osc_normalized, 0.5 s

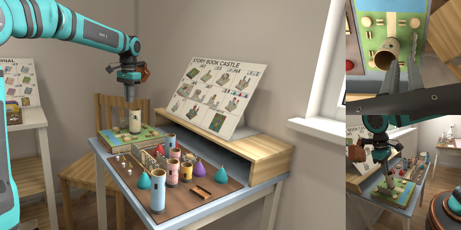R 439 449 181, 1 0 -100, -52 85 0, 14. Camera 335 -547 415, 28 91 -29, 96 -28 4

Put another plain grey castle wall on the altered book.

[0.000, -0.467, 0.043, -0.006, -0.007, 0.554, 0.67]
